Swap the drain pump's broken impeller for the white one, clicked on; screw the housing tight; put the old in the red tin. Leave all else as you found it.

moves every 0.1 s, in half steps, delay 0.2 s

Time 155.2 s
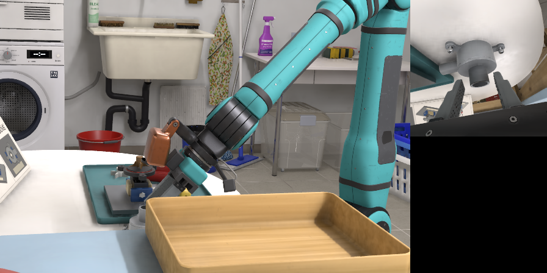C513 R481618573434574486521500402045

R520424610500514500496
R504430622500516500500
R494438626500516500496
R484450629500516500500
R475460628500516500497
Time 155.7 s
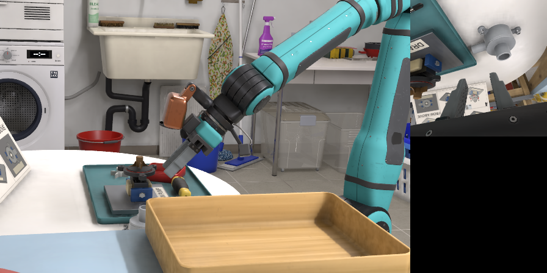C513 R487602591433574491513500401037

R464472621500514500500
R457486610502514500500
R460498584
R469506557
R480506530
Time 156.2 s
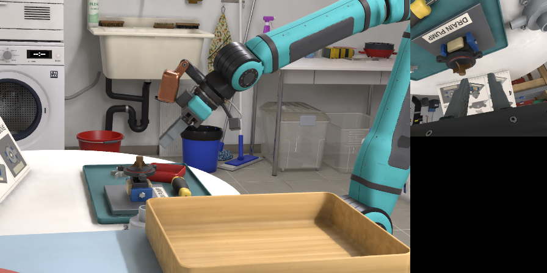C513 R482595616433574497503499400030

hold
R498500504500502502500
hold
hold
hold
